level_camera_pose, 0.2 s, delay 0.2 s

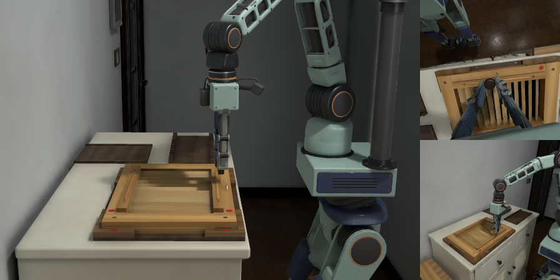R 30 387 1330, 0 100 1, 15 1 -99, 27. Base. Camera 480, 0 25 97, 100 -1 0
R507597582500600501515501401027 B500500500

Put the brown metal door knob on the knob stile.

R511600576500600500519500402016
